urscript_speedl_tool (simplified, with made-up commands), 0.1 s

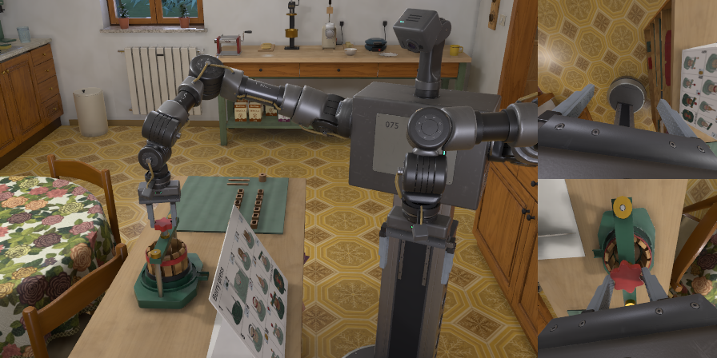R -313 721 1267, 0 100 0, -99 0 -10, 49. L 277 593 842, 1 100 0, -88 1 47, 110. Base. Camera 932, -1 42 91, 100 2 0

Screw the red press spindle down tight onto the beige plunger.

right: speedl(in_tool([0.000, 0.000, 0.000, 0.00, -0.01, 1.08]), a=5)
right: rq_move(148)
left: speedl(in_tool([0.000, 0.000, 0.000, 0.00, 0.00, 0.00]), a=5)
left: rq_move(0)
set_base([0.000, 0.000, 0.00])
